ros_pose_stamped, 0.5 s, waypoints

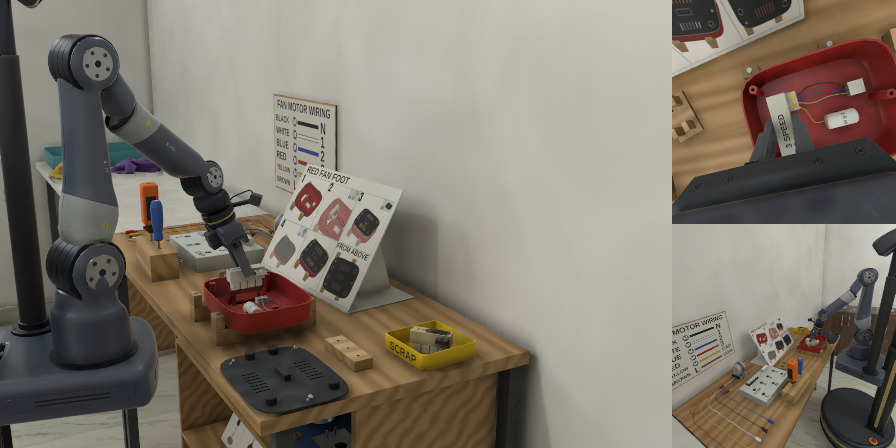R 374 151 113, 37 7 -93, 21 -98 1, 24. Base. Camera 143 -1387 617, 26 93 -25, 96 -27 0
pose: {position: {x: 0.3744, y: 0.1506, z: 0.1130}, orientation: {x: -0.976, y: -0.107, z: -0.191, w: 0.015}}
gripper: {position: 0.0237}
base: {forward: 0.0000, left: 0.0000, turn_left: 0.000}

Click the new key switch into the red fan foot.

pose: {position: {x: 0.3746, y: 0.1516, z: 0.1099}, orientation: {x: -0.976, y: -0.107, z: -0.191, w: 0.015}}
gripper: {position: 0.0013}
base: {forward: 0.0001, left: 0.0001, turn_left: 0.000}
